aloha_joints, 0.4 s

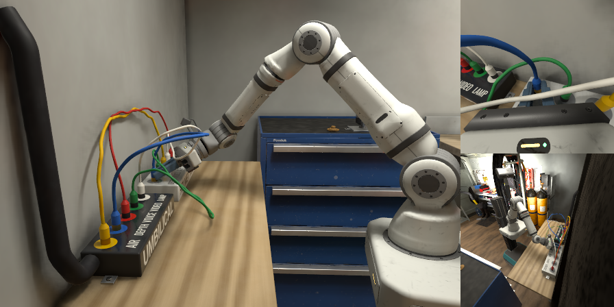R joints 17 38 100 98 47 -132, 748 -38 71, 72 54 -44, 60 -80 -1, 15. Torso joints 420. Camera 297 844 379, 25 -94 -25, -97 -26 0
[0.292, 0.665, 1.749, 1.711, 0.819, -2.311, 0.14, 0.420]

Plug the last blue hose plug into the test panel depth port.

[0.292, 0.664, 1.749, 1.710, 0.819, -2.310, 0.27, 0.420]
